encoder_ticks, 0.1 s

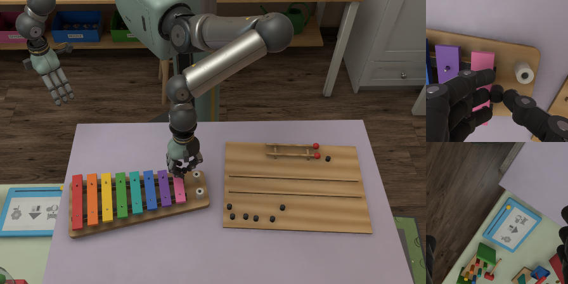R joints 131 3 -110 92 -71 41 88, 484 40 204, 0 0 -100, 0 100 0, 126, tips 0 -75 145, 23 74 147, 0 74 147, -23 74 147. L joints 24 123 -31 127 -67 21 88, 312 506 106, 2 -1 -100, -88 47 -3, 12, tips 0 15 145, 23 -11 146, 0 -15 147, -23 -11 145. Torso joints 590. Base. Camera 734 1154 1210, -39 -48 -79, -78 63 1
3541,2079,795,3090,1240,2510,3053,126,0,-75,145,23,74,147,0,74,147,-23,74,147,2319,3444,1699,3495,1284,2291,3054,12,0,15,145,23,-11,146,0,-15,147,-23,-11,145,590,0,0,2048

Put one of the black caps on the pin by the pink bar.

3541,2080,796,3091,1240,2510,3054,126,0,-75,145,23,74,147,0,74,147,-23,74,147,2274,3410,1762,3497,1270,2277,3092,0,0,12,144,23,-11,146,0,-9,145,-23,-11,145,590,0,0,2048
